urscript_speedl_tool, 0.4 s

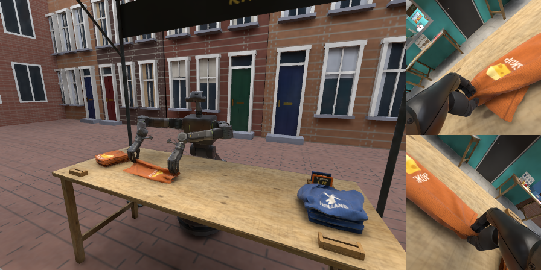R -505 496 1309, 0 100 0, -43 0 -90, 2, tips 14 37 125, 20 54 126, 3 53 126, -13 47 122, -27 49 110. L -193 495 1124, 0 100 0, 43 0 90, 1, tips 17 -44 122, 21 -60 125, 4 -59 125, -13 -54 122, -28 -56 109. Base. Camera 545, 0 22 98, 100 0 0

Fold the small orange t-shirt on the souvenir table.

speedl(in_tool([0.001, -0.058, 0.037, 0.00, 0.00, 0.00]), a=5) # right
rq_move(255) # right
set_thumb([0.000, 0.000, 0.000]) # right
set_index([0.000, 0.000, 0.000]) # right
set_middle([0.000, 0.000, 0.000]) # right
set_ring([0.000, 0.000, 0.000]) # right
set_little([0.000, 0.000, 0.000]) # right
speedl(in_tool([0.000, 0.057, 0.036, 0.00, 0.00, 0.00]), a=5) # left
rq_move(255) # left
set_thumb([0.000, 0.000, 0.000]) # left
set_index([0.000, 0.000, 0.000]) # left
set_middle([0.000, 0.000, 0.000]) # left
set_ring([0.000, 0.000, 0.000]) # left
set_little([0.000, 0.000, 0.000]) # left
set_base([0.000, 0.000, 0.000])
